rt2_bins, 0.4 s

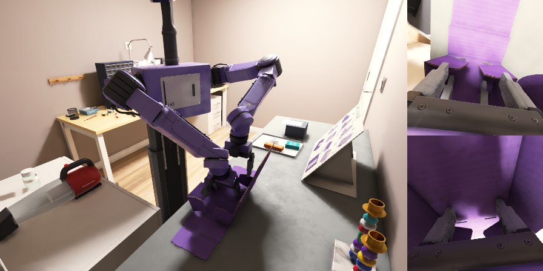R 466 -13 20, -19 41 -89, -91 -41 0, 74. L 450 48 80, -2 -1 -100, 91 41 -2, 94. Base. Camera 945 -444 535, -76 51 -41, 57 82 -2

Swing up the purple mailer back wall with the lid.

0 128 128 128 128 128 128 55 127 128 123 129 125 128 109 128 128 128
